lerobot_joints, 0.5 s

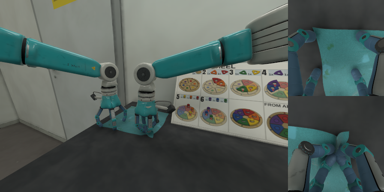R joints 86 23 -87 74 89 -74 -35, 494 -37 12, 1 0 -100, -24 97 0, 4, tips 0 -12 120, 6 0 119, 0 5 119, -6 0 119. L joints 85 27 -86 63 -88 74 73, 560 106 16, 2 -1 -100, 93 36 2, 82, tips 0 48 123, 48 0 123, 0 -48 123, -48 0 123. Torso joints 399. Base. Camera 171 -6 239, 96 -6 -27, -7 -100 0
{"right_j1.pos": 86.1, "right_j2.pos": 22.7, "right_j3.pos": -87.0, "right_j4.pos": 74.3, "right_j5.pos": 88.9, "right_j6.pos": -74.4, "right_j7.pos": -35.4, "right_grip.pos": 4, "right_thumb_x.pos": 0.0, "right_thumb_y.pos": -12.4, "right_thumb_z.pos": 120.0, "right_index_x.pos": 6.4, "right_index_y.pos": 0.0, "right_index_z.pos": 119.3, "right_middle_x.pos": 0.0, "right_middle_y.pos": 5.4, "right_middle_z.pos": 119.5, "right_ring_x.pos": -5.9, "right_ring_y.pos": 0.0, "right_ring_z.pos": 119.0, "left_j1.pos": 84.7, "left_j2.pos": 27.5, "left_j3.pos": -86.3, "left_j4.pos": 63.3, "left_j5.pos": -87.8, "left_j6.pos": 73.6, "left_j7.pos": 73.4, "left_grip.pos": 65, "left_thumb_x.pos": 0.0, "left_thumb_y.pos": 47.8, "left_thumb_z.pos": 123.4, "left_index_x.pos": 47.9, "left_index_y.pos": 0.0, "left_index_z.pos": 123.2, "left_middle_x.pos": 0.0, "left_middle_y.pos": -47.7, "left_middle_z.pos": 123.4, "left_ring_x.pos": -47.9, "left_ring_y.pos": 0.0, "left_ring_z.pos": 122.9, "t1.pos": 399.5, "forward.pos": 0.0, "left.pos": 0.0, "turn_left.pos": 0.0}

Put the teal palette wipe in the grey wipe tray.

{"right_j1.pos": 86.0, "right_j2.pos": 22.7, "right_j3.pos": -87.0, "right_j4.pos": 74.2, "right_j5.pos": 88.9, "right_j6.pos": -74.3, "right_j7.pos": -35.5, "right_grip.pos": 0, "right_thumb_x.pos": 0.0, "right_thumb_y.pos": -2.6, "right_thumb_z.pos": 114.7, "right_index_x.pos": -8.8, "right_index_y.pos": 0.0, "right_index_z.pos": 108.9, "right_middle_x.pos": 0.0, "right_middle_y.pos": -10.3, "right_middle_z.pos": 109.1, "right_ring_x.pos": 9.1, "right_ring_y.pos": 0.0, "right_ring_z.pos": 108.9, "left_j1.pos": 84.4, "left_j2.pos": 27.3, "left_j3.pos": -86.4, "left_j4.pos": 63.0, "left_j5.pos": -87.9, "left_j6.pos": 73.4, "left_j7.pos": 73.2, "left_grip.pos": 65, "left_thumb_x.pos": 0.0, "left_thumb_y.pos": 48.3, "left_thumb_z.pos": 123.9, "left_index_x.pos": 47.5, "left_index_y.pos": 0.0, "left_index_z.pos": 122.6, "left_middle_x.pos": 0.0, "left_middle_y.pos": -47.6, "left_middle_z.pos": 123.4, "left_ring_x.pos": -48.1, "left_ring_y.pos": 0.0, "left_ring_z.pos": 122.8, "t1.pos": 399.5, "forward.pos": 0.0, "left.pos": 0.0, "turn_left.pos": 0.0}
